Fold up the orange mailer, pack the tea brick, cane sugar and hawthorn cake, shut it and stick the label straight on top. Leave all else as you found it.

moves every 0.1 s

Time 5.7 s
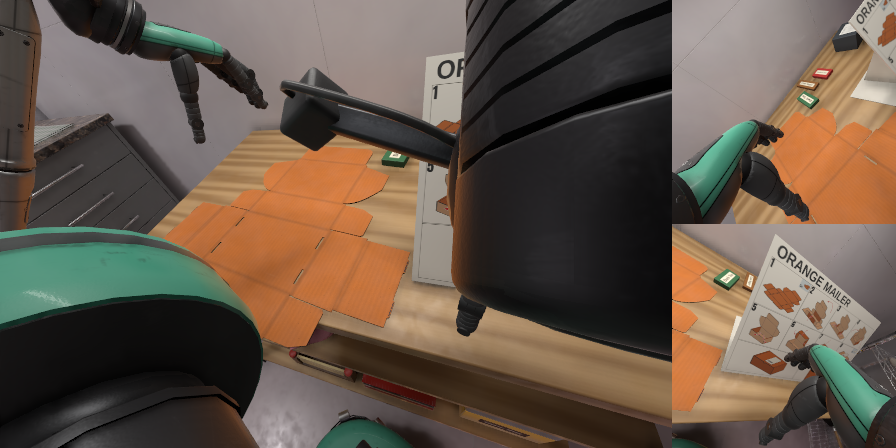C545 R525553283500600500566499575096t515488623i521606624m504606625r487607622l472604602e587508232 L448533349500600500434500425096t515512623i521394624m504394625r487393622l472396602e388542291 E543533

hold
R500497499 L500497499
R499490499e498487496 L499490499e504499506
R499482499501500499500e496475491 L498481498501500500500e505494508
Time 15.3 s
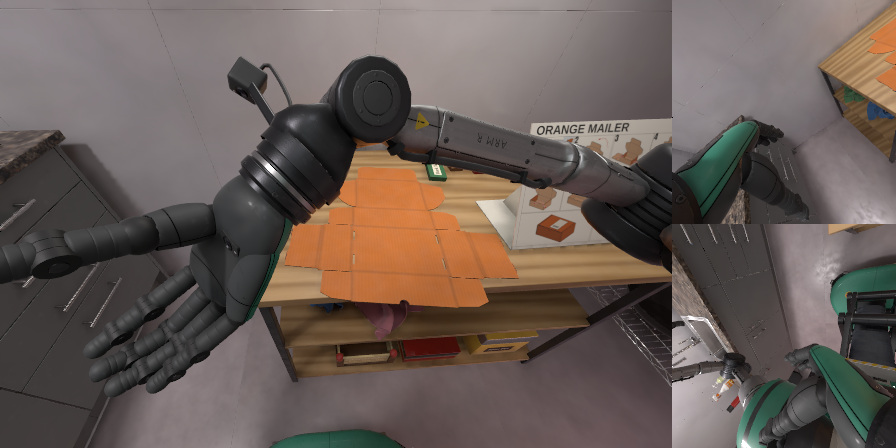C545 R460532267427477435475597494096t515488623i521606624m504606625r487607622l472604602e583542297 L375539294500600500507500400096t515512623i521394624m504394625r487393622l472396602e375554217 E496538

R511448551435525514500e528537478
R519460569433525512500e527535475
R528477584431526511500e527532471
R537498596429527510500e527529468
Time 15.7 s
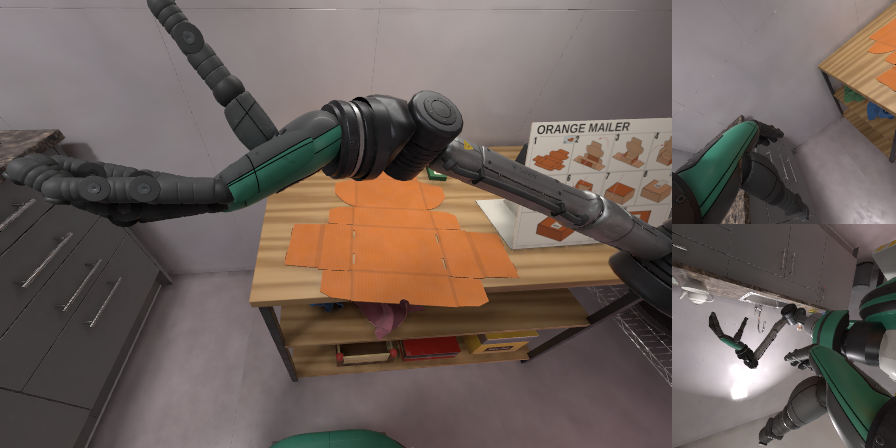C546 R467513298425436514446549432096t515488623i521606624m504606625r487607622l472604602e595555287 L375538294500600500507500400096t515512623i521394624m504394625r487393622l472396602e374554217 E496538

R547521601428528510500e525525466
R557543598428529510500
R564562587430529509500
R569574570434529509500
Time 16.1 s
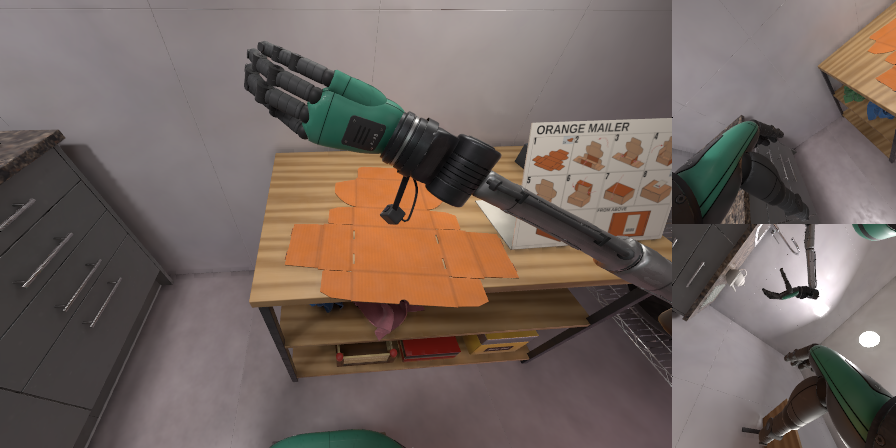C545 R491531342454488588417471452096t515488623i521606624m504606625r487607622l472604602e606563274 L375539294500600500507500400096t515512623i521394624m504394625r487393622l472396602e374554217 E496538

R570580550439528509500e517509469
R569582531443528508500e515507471
R567579514447527507500e513502474
R562572499451526506500e513498477
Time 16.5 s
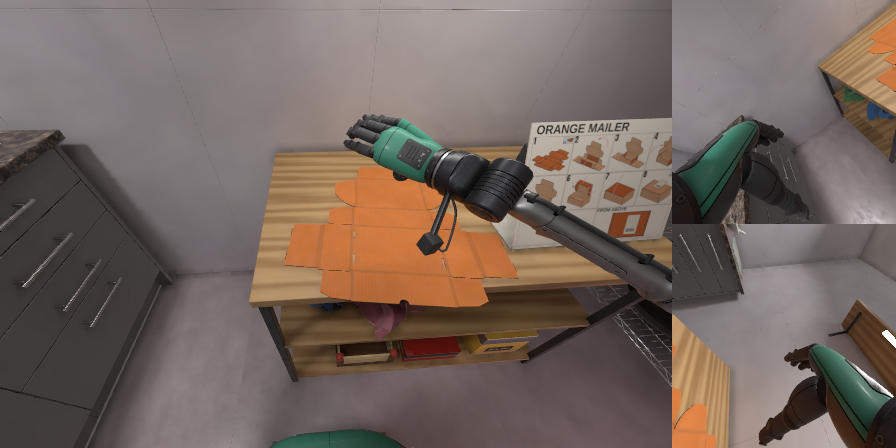C545 R522568357487560579417449525096t515488623i521606624m504606625r487607622l472604602e613564261 L375539294500600500507500400096t515512623i521394624m504394625r487393622l472396602e374554217 E496538

R556564487455524505500e511496481
R549556479460522504500e510496483
R542546474465520503500e508495485
R535536473470518502500e507494488
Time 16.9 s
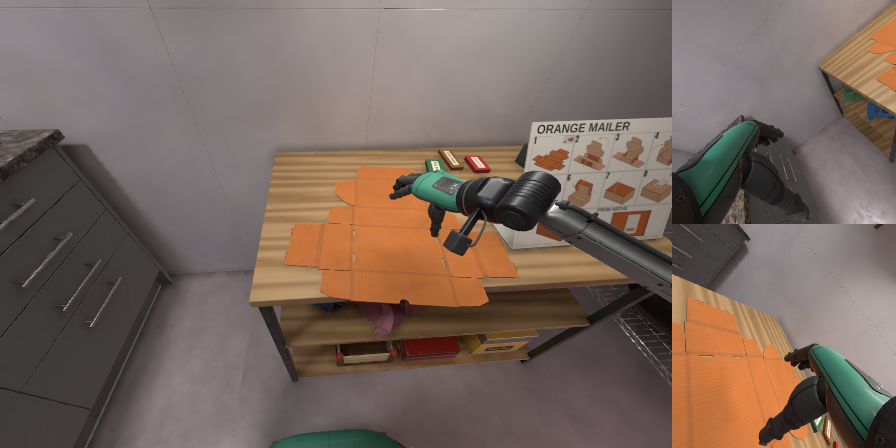C546 R544594347500594533437474573096t515488623i521606624m504606625r487607622l472604602e618562253 L375538294500600500507500400096t515512623i521394624m504394625r487393622l472396602e374554217 E496538

R529528474474515501500e505494491
R523522476478512500500e504495493
R517515480484510500500e503496495
R512509486489507499500e502498497
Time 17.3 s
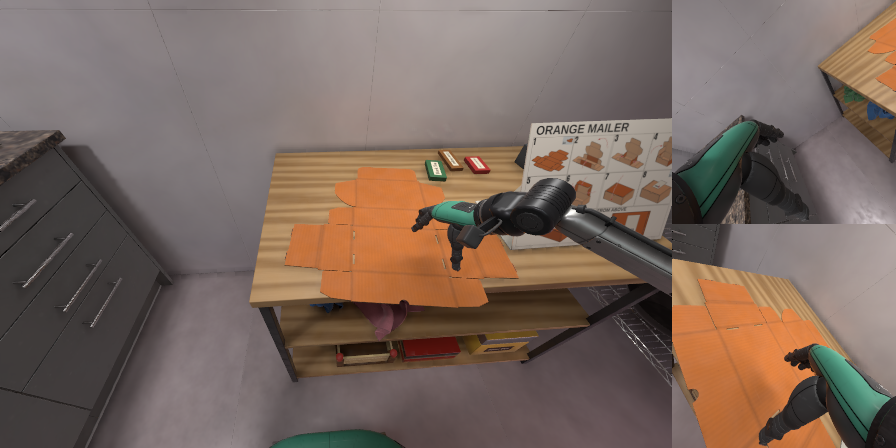C545 R554604336502600502453499588096t515488623i521606624m504606625r487607622l472604602e620560250 L375539294500600500507500400096t515512623i521394624m504394625r487393622l472396602e374554217 E496538

R507505492493504499500e501499499
R503501497
R501500499499500500500
hold
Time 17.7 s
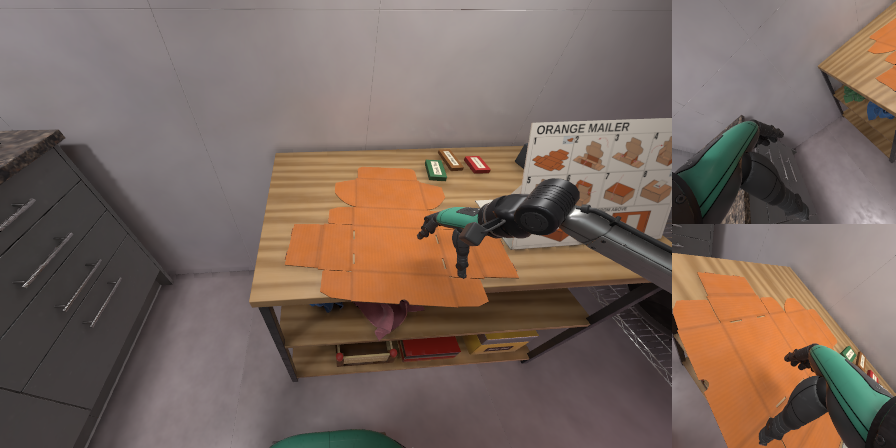C545 R556605333502600495456505590096t515488623i521606624m504606625r487607622l472604602e621559249 L375538294500600500507500400096t515512623i521394624m504394625r487393622l472396602e374554217 E496538

R500500500
hold
Lt514491502i501494498m500497500
Lt545464498i502482491m500486497r499494498l499499499
Lt560434481i504473484m500477494r498484493l497496498
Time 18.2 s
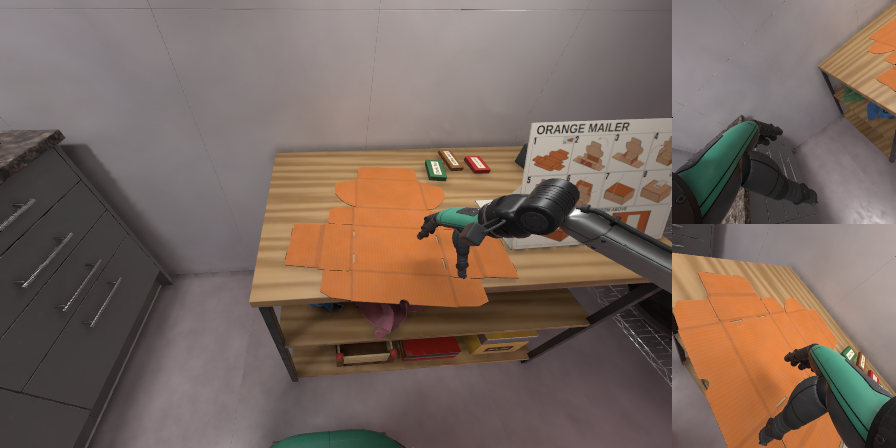C545 R556605333502600495456505590096t515488623i521606624m504606625r487607622l472604602e621559249 L375539294500600500507500400096t531503625i522389622m504390625r487392621l472396602e374554217 E496538

Lt543413461i505469477m500465485r496469482l493489492
Lt504416453i504480483m500470483r496475485l489481483
Lt481443466i502490490r497479484l491487487
Lt478472484i501495495m501489489r498489490l495493492
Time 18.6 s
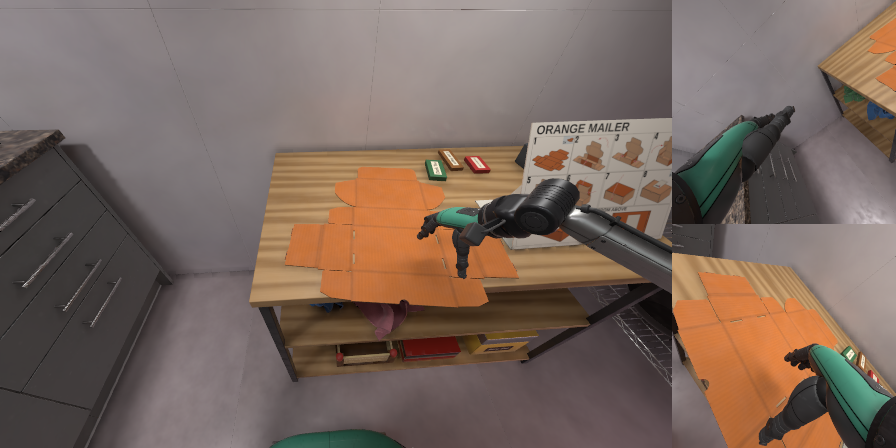C545 R556605333502600495456505590096t515488623i521606624m504606625r487607622l472604602e621559249 L375539294500600500507500400029t565401576i526362603m504352607r483359602l462381591e374554217 E496538

Lt489492497m501494494l498497496
Lt494497499r500498497
Rt514509502i501506498m500502500 Li500497496
Rt545536498i502518491m500514497r499506498l499501499 Li500497496
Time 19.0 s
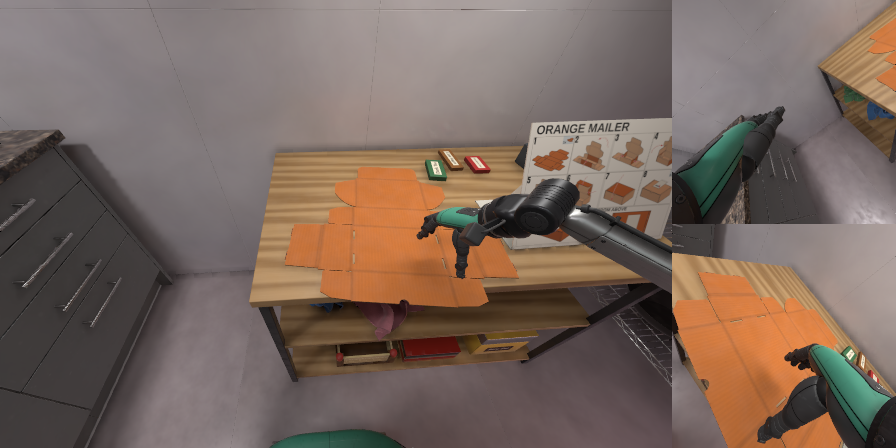C545 R556605333502600495456505590096t522492624i521608623m504607625r487607622l472604602e621559249 L375539294500600500507500400028t556396574i527359600m505347602r482356598l461381590e374554217 E496538

Rt560566481i504527484m500528492r498516493l497504498 Ll499496495
Rt544587461i505531477m500538482r496531482l493511492
Rt504584453i504520483r496525485l489519483
Rt482556467i502510490m501519485r497521484l491513487
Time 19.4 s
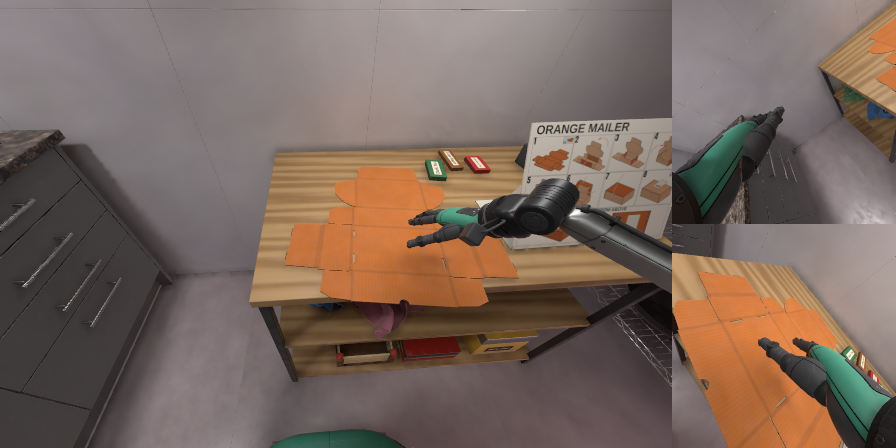C545 R556605333502600495456505590040t575587583i526638603m504646609r483636606l464617592e621559249 L375539294500600500507500400028t555396574i527359600m505347602r482355597l461379588e374554217 E496538

Ri500504495m501509491r498511490l495507492
Rt487508497m500505495l498503496
Rt493504499i500504496m500502498r500502497
Le501503504
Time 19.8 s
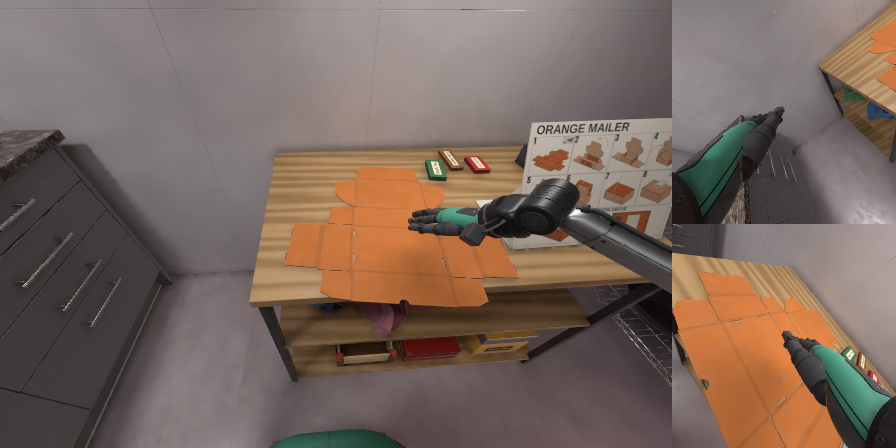C545 R556605333502600495456505590029t557603575i526640601m504653602r482645598l461619590e621559249 L375539294500600500507500400028t555396574i527359600m505347602r482355597l461379588e374554217 E496538

Rl500501498 Le502507509
Ri501503496l499503496 Le502509512
Rt501500500 Le503510514
Rl499504495 Le503509513
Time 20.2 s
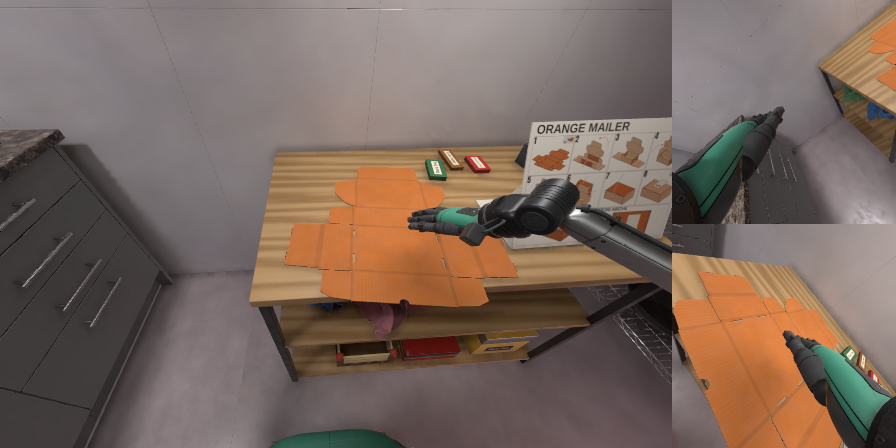C545 R556605333502600495456505590029t556604574i527641600m504653602r482645597l461620589e621559249 L375539294500600500507500400028t555396574i527359600m505347602r482355597l461379588e375557222 E496538

R514505505500501500500i500504496 L512508506e502505502
R533514511499503500500 L529521513499502500500e502506495
R545518515499504500500t499500500i500502497 L539528518499503500500
R548519516499504500500 L542530520499503500500
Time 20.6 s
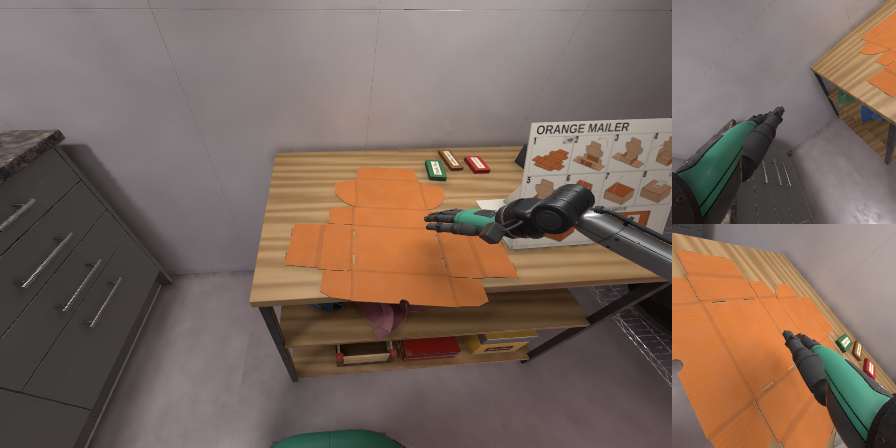C545 R570611338502600494460507591030t556604574i527644596m504653602r483645597l461620589e622556247 L387548300499600499504499400028t555396574i527359600m505347602r482355597l461379588e376560222 E496538

R547519516499504499500i500499501 L542531520499503500500
R546519515499504499500 L540531520
R545521515500504499500 L540530519500502499500
R544523515500504499500 L541529519500503499500
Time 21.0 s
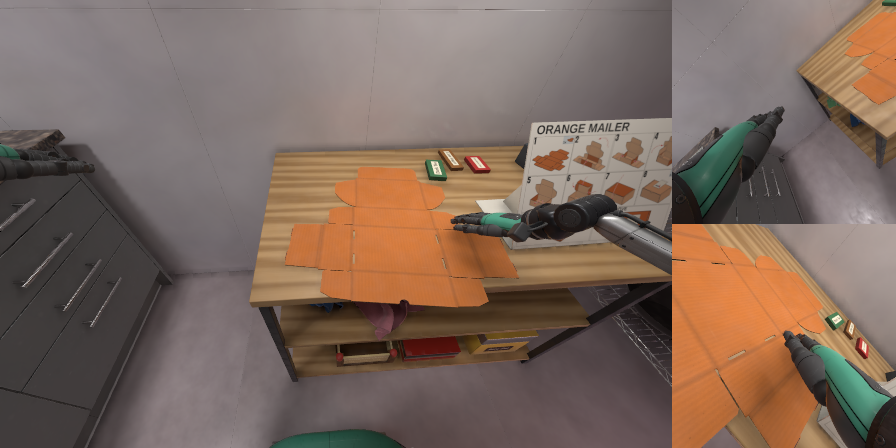C545 R588619344503600492464508593030t556604574i527644597m504653602r483645597l461620589e623556247 L403559307499600497501497400028t555396574i527359600m505347602r482355597l461379588e376560222 E496538

R531520510 L541529520500503500500
R513514504 L540530520500503500500
R502511500500501499500 L537529518e497485517
R500509499 L534527517500501499500e506512527
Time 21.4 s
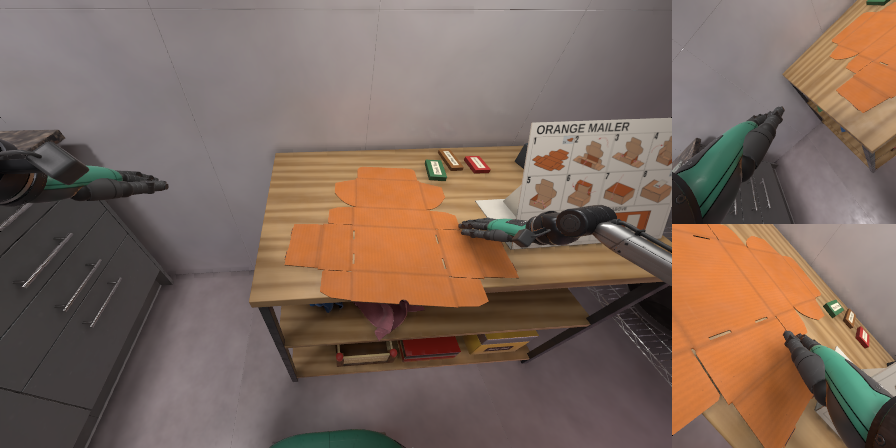C545 R596626346503600492467509594030t556604574i527644597m504653602r483645597l461620588e621560248 L420572315498600495497495400028t555396574i527359600m505347602r483355597l461379588e374551227 E496538

R499507499 L536527519500502499500
L539528521500503499500
L541529521500503500500
L541530520500502500500
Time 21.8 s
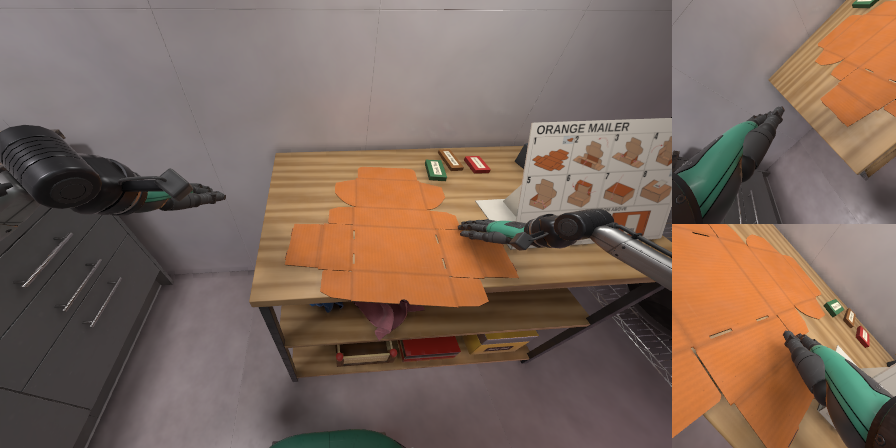C545 R596628346503600493467508594031t556604574i527644597m504655600r483645597l461620588e621561247 L439585325499600494493494400028t555396574i527359600m505347602r483355597l461379588e382565243 E496538

Rm500498502 L541530520500502500500
Rm500498503 L541530520500503500500
L540530521500503500500
Rm500497504 L540530521500503500500
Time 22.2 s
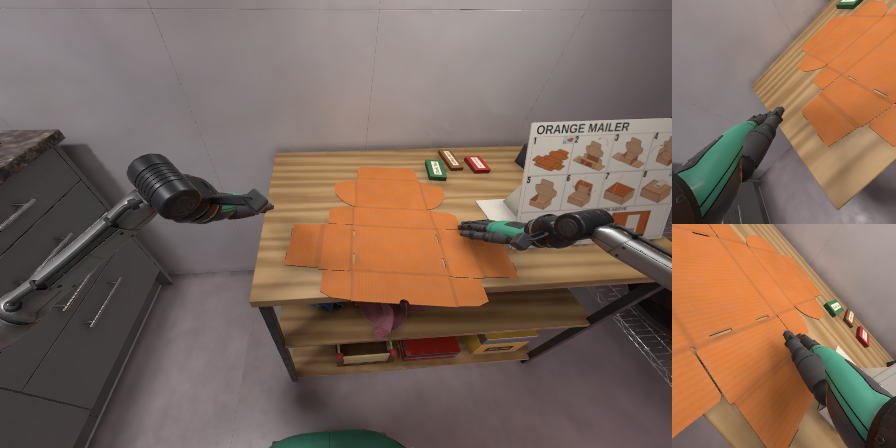C545 R596628346503600493467508594031t556604574i527644597m504655600r483645597l461621588e621561247 L456598334499600493489493401028t555396574i527359600m505347602r483355597l461379588e394575255 E496538

Rm500497503 L540530521
Rm500497504 L540531520500502500500
Rm500497503 L539530521500503500500
L539530521500503500500
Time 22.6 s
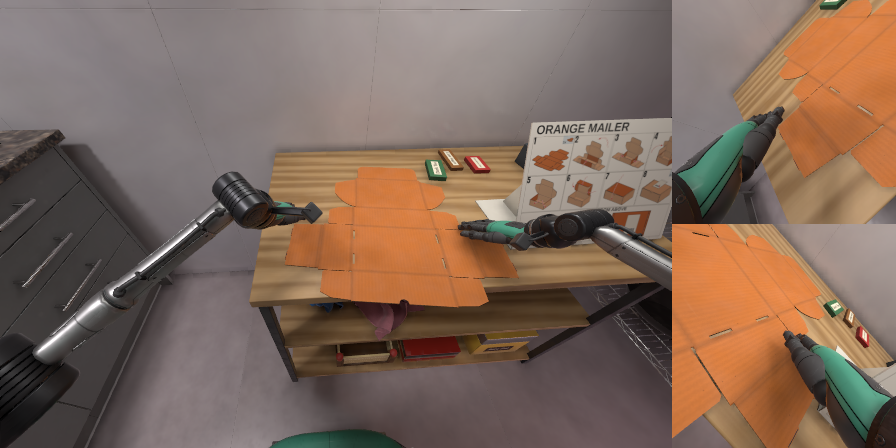C545 R596627347503600493467508594030t556604574i527644597m504654602r483645597l461621588e621561247 L474611342499600492485491402028t555396574i527359600m505347602r483355597l461379588e409581264 E496538

Rm500494506 L539531521500502500500e533505517
Rm500497502 L539531520500502500500
Rm500498501 L532527517501502500500
Rm501499500 L516519508
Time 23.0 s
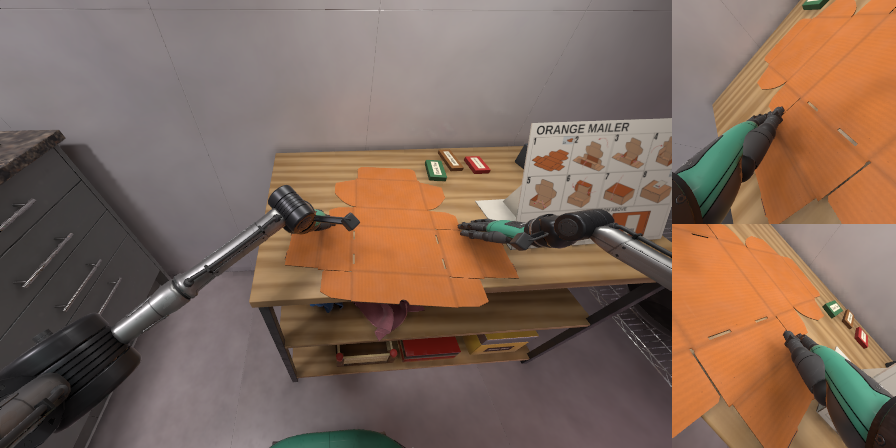C545 R596627347503600494467507594030t556604574i527644597m504652603r483645597l461621588e621561247 L489623349498600491481491402028t555396574i527359600m505347602r483355597l461379588e423583271 E496538

R500503498498500500500m500499500 L502513502
Rm500499500 L497511500
R499502495m500499499 L499509496
R497502487 L501505488
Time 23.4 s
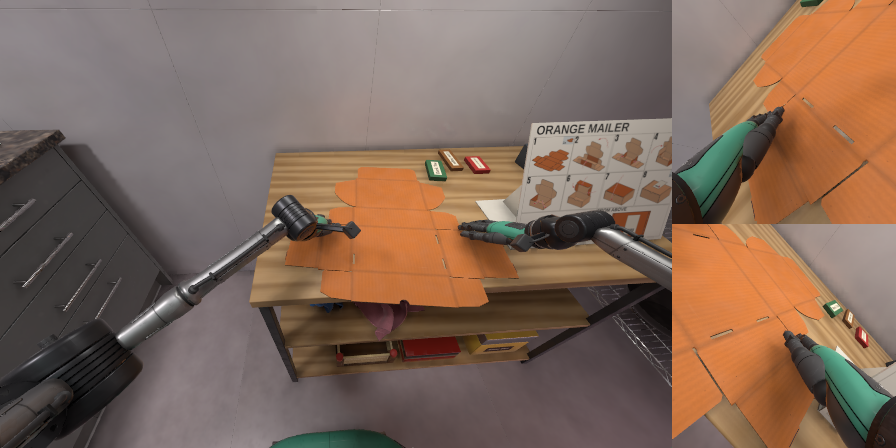C545 R595628345503600494467507594030t556604574i527644597m504654601r483645597l460621588e621560247 L490627348498600492482492402029t555396574i526358599m505346601r483355597l461379588e424585270 E496538

R491502482m501495503 L497502481i500498498
R481501483m501497501 L485502478499500500500m500501501
R474501485m501497502 L475502478i501499498
R471501486m502498501 L471501478i501498497m499502502
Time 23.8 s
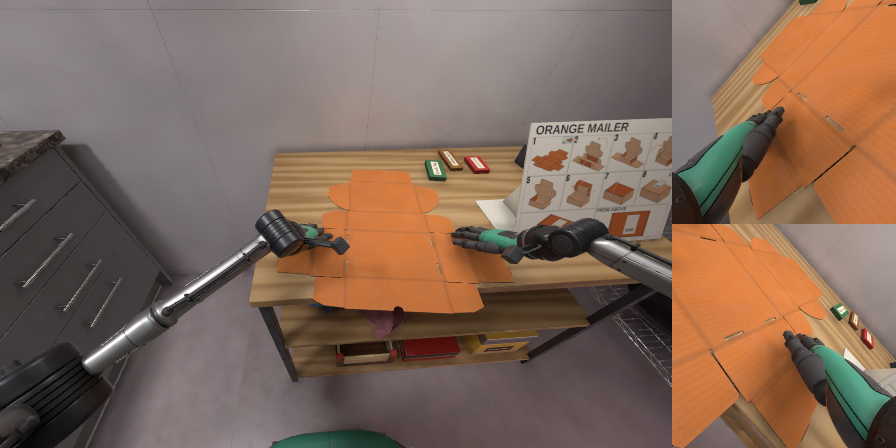C545 R587628339503600493467507594030t556604574i527644597m503653600r483645597l460621588e623556244 L483627339498600493482492402030t555396574i527357598m505345600r483355597l461379588e417587264 E496538

R471501487m502499501 L471501478i500499498m499502503
R471501487m503498502 L471501478i500499498m499502503
R471501486m503498503 L471501478i500499498e471493481
R471501486l500499500 L471501478m499503503
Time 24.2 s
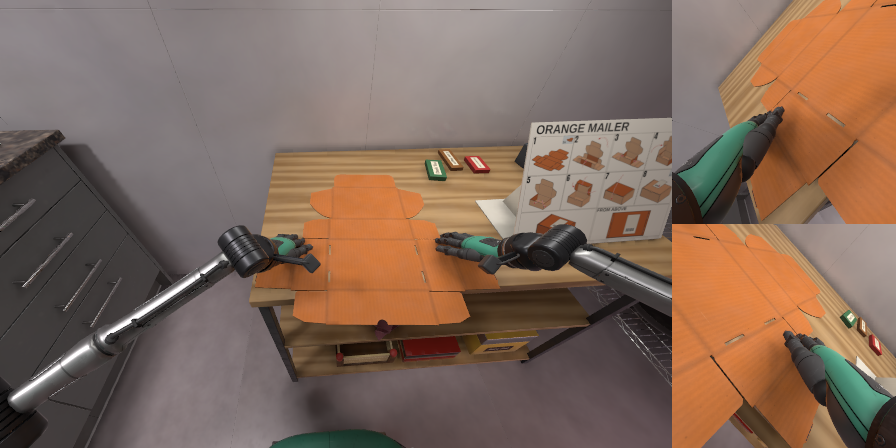C545 R575628334503600493468507594030t556604574i527644596m503653599r483645597l460621588e623557243 L471627330498600493482493402029t555396574i527358599m504346601r483355597l461379588e404585254 E496538

R471501487 L471501478498500500500i500499497
R471501487m504498504 L471501478i500499496
R471501487l499504495 L471502478m500502503
R471501487m504497505 L472502478
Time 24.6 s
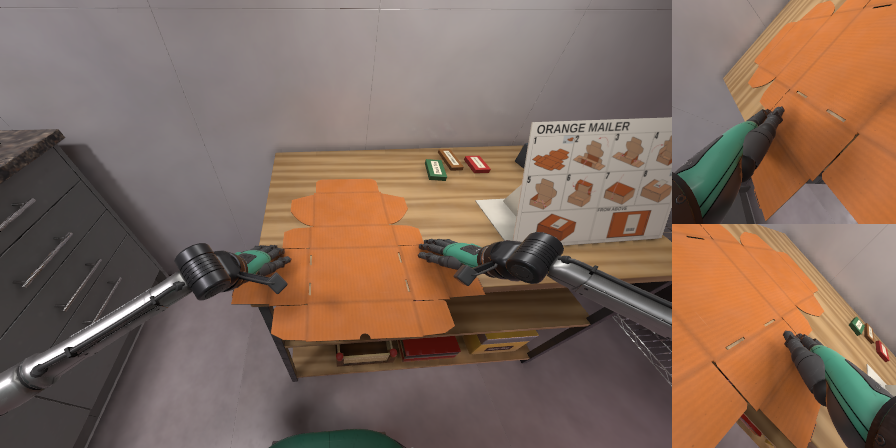C545 R563628329503600493468507594031t556604574i527644597m504655600r483645597l461619590e621561243 L459627321499600493482493402030t555396574i527357596m504345601r483355597l461379588e393580244 E496538

R475501488l499504495 L475501481i500499499
R482501492498499500500 L482501487i500501503m500502503
R490501495m504496505 L490501493m500502502
Li500500501
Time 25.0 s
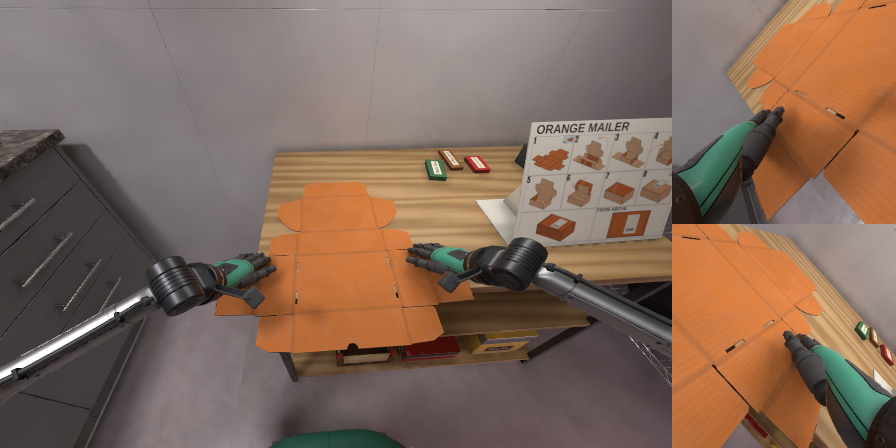C545 R557627326503600493468507594031t556604574i527644597m504654601r483645597l461620589e620565243 L453627316498600493482493402030t555396574i527357597m505345600r483355597l460379588e386575237 E496538

R499495501 L497494502m499503503
R501482506m503495506 L496481507m499503504
R502476509 L496476509
R502485506m498501499 L498485506m501500500l500501500
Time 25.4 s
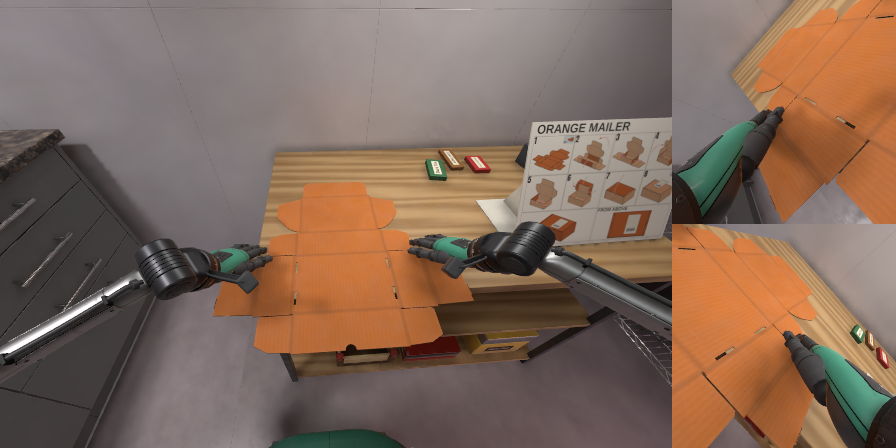C546 R557621328503600492467508594028t556604574i527644597m508650606r483645597l461620589e620564244 L451621318498600492482492402029t555396574i527356597m504347603r483355597l460379588e386573239 E496538

Rm497503496 Lm501499499
Lm501500499
Lm500500499l499496495
R498500496501497500500 L498502504501503499500m500499498
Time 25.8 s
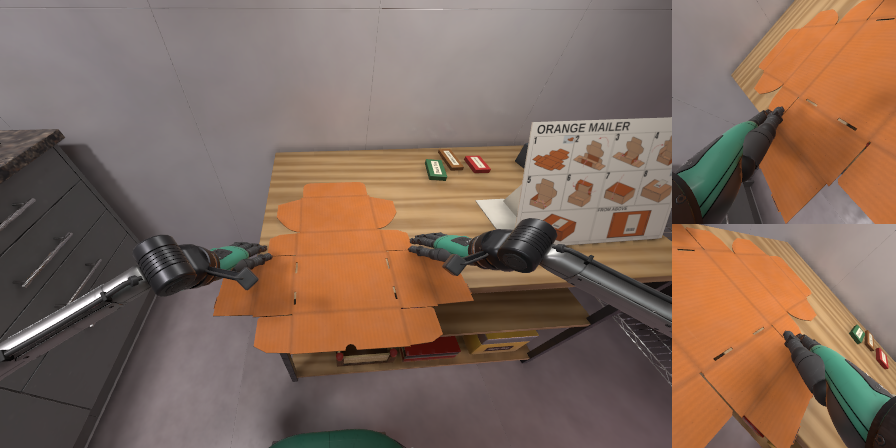C546 R558620328503600492467509594030t556604574i527644597m505653602r483645597l461620589e620564245 L451620319498600492482491402029t555396574i527356596m505348604r483355597l461381590e386573239 E496538

R493501488502490501500 L495506513503509497500
R489503482502485503500 L492508520506513495500
R488504480502484503500 L491508523507514495500
R489504480503484503500 L490508523507514495500
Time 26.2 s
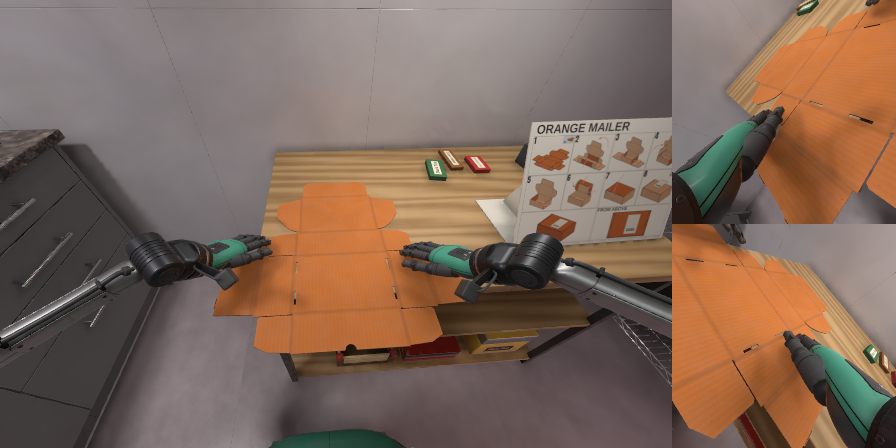C545 R553622321501600496447504585030t556604574i527644597m505653602r483645597l460620588e623558242 L448623327504600499463501407029t555396574i527356597m505347602r483355597l460379588e384571239 E496538

R489503480503484503500 L490507523507515494500
R489503480502484503500 L490507523507515494500
R488504480502484504500 L490508524507514494500
R488504481502484504500 L490508524508514495500
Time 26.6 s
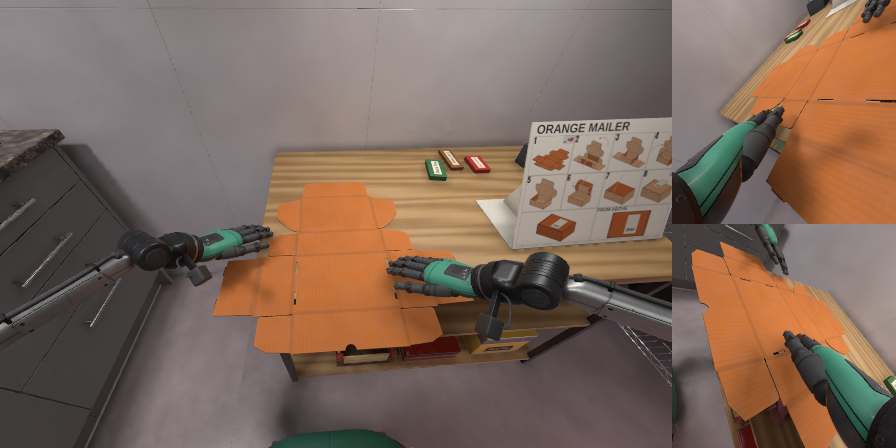C546 R548623312497600500428498569030t556604574i527644597m505653602r483645597l460621588e625550241 L445627338513599508444514418029t555396574i527356597m505347602r483355597l460379588e384570241 E496538

R489504481502484503500 L489509524508514495500
R489504480503484503500 L489510524507514495500
R488503480503483503500 L490510524507514495500
R488504480502483503500 L491511523507515495500
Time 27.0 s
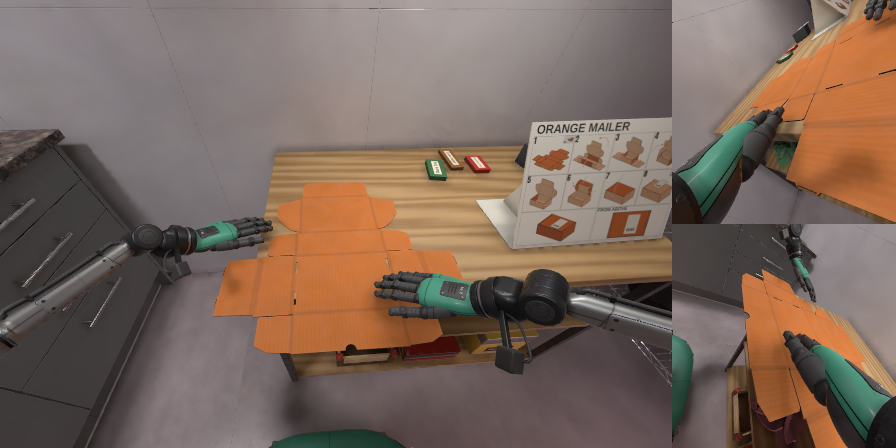C546 R544625305493600502415493552030t556604574i527644597m505653602r483645597l460621588e626547241 L441630347522597514432525431029t555396574i527356597m505347602r483355597l460379588e389574247 E496538

R489504481502484503500 L491511523507515495500
R489504480502484503500 L491512522507515495500
R489503480503484503500 L490513522507514495500
R491506484502487503500 L493511517506511496500
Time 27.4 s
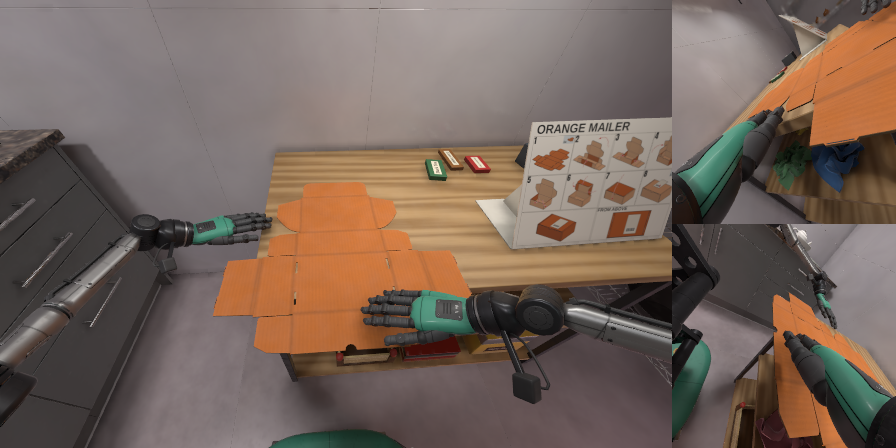C546 R538627295488599504405487527030t556604574i527644597m505653602r483645597l460621588e626547240 L437636358535592518421539453029t555396574i527356597m505347602r483355597l460379588e401579259 E496538

R495510492501493502500 L497506509504506498500
R499514498
R500515500 L499500500500500501500
R500515500 L500500499
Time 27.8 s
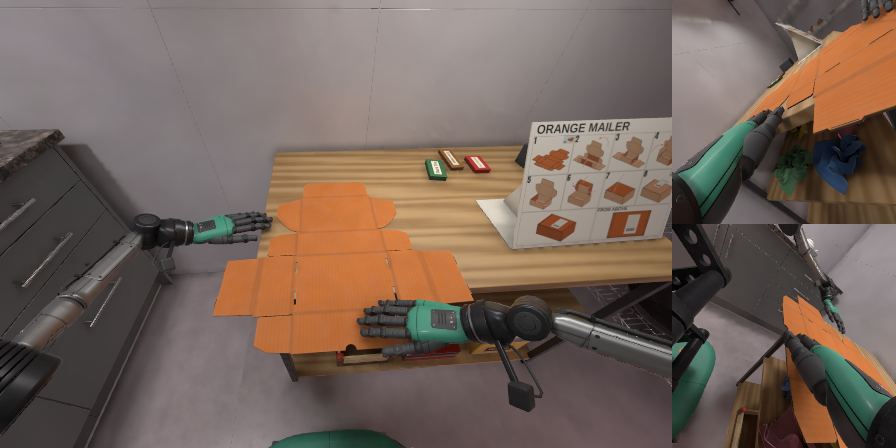C546 R537632294486599504404486523030t556604574i527644597m505653602r483645597l460621588e625553239 L437637359536591519420541457029t555396574i527356597m505347602r483355597l460379588e405579264 E496538

R500514500
R500512500r500499501l500502497 L507500500
R500507500r500499502 L522500502500502500500
L534501504500503500500
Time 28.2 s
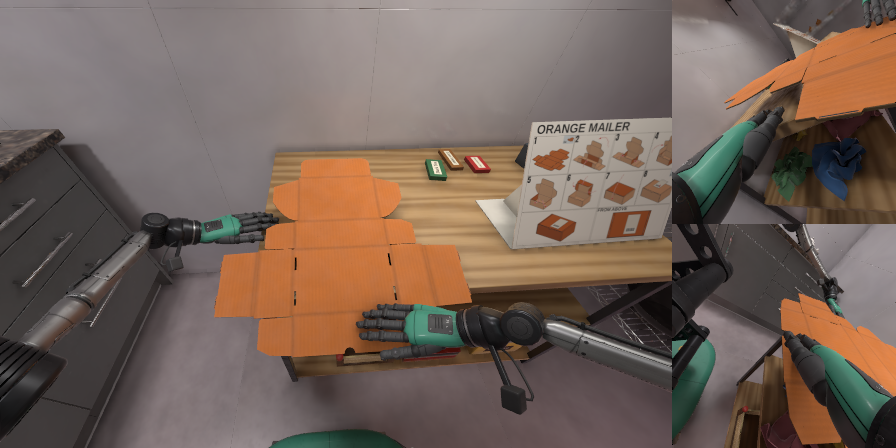C545 R537637294486599504404485523030t556604574i527644597m504653602r482646596l461621588e624557238 L444637360536591518419541458029t555396574i527356597m505347602r483355597l460379588e406579264 E496538

L539500505500504500500e512500509
L539501505500504500500
L538500505500503500500
Rr500499501 L539501504500503500500
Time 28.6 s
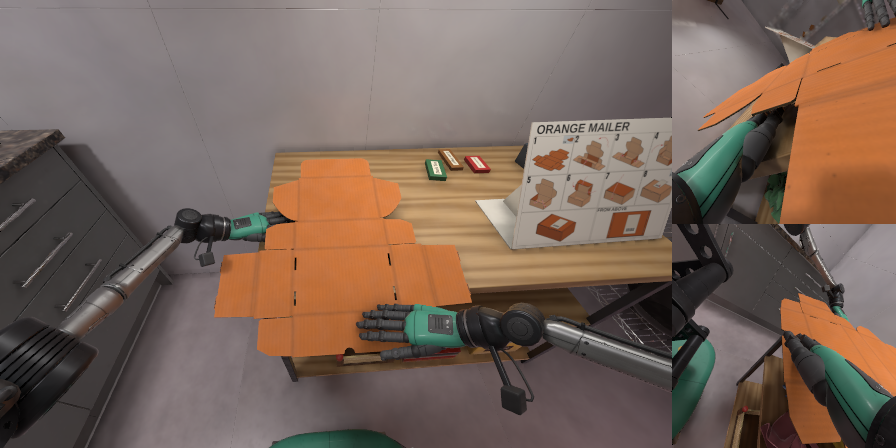C545 R537637294486599504404485523030t556604574i527644597m504653602r483646597l461621588e624557238 L458638362537591516417540462029t555396574i527356597m505347602r483355597l460379588e412580268 E496538

R500500500499500499500 L539500504500503500500
R500497500499501500500r500499502 L531500504500503500500
R499492499500502501500r500498503 L515500502
R498487498501504502500r499498502
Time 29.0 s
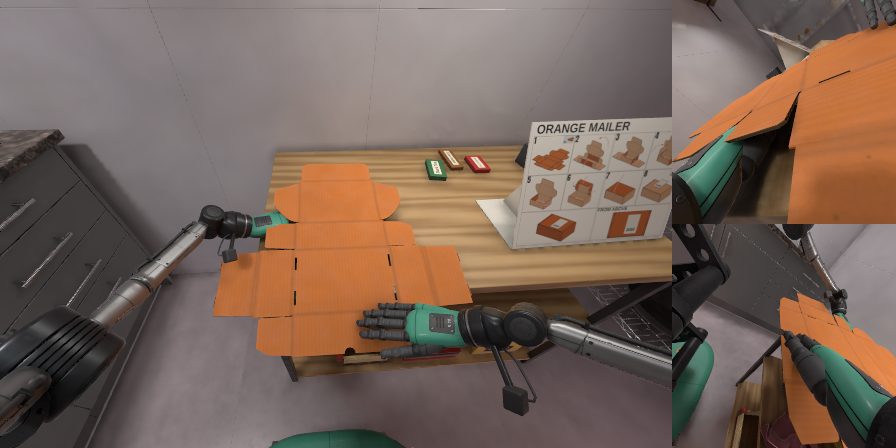C546 R537635294485599504404485525030t556604574i527644597m504653602r483645598l461621588e624555238 L471638363538592515415540465029t555396574i527356597m505347602r483355597l460379588e419580272 E496538

R497485497501505503500r499500500
R495484502501507504500r500500499
R491484513502510504500r500499500
R487486522502513504500r501500500
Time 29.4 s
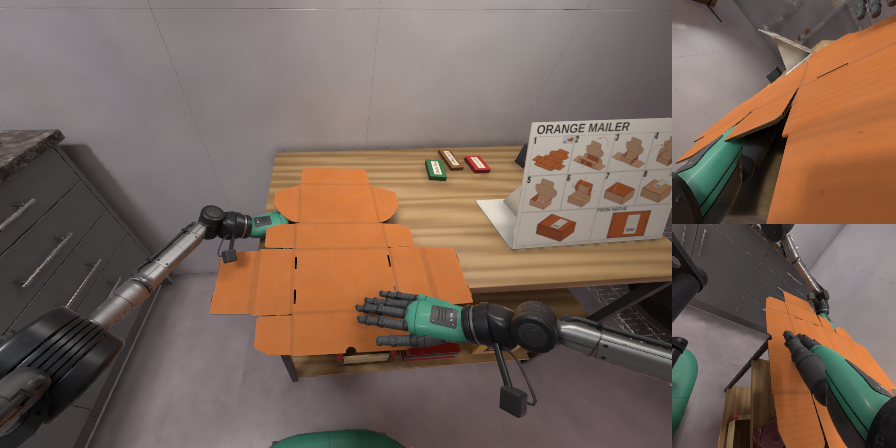C545 R534628298480598509410478537030t556604574i527644597m504653602r483641602l461621588e626550239 L470638363538591515415540465029t555396574i527356597m505347602r483355597l460379588e419580272 E496538

R484490526503515504500r500499500
R482495527503515505500r500504494
R482500528503515505500
R483506526503516504500
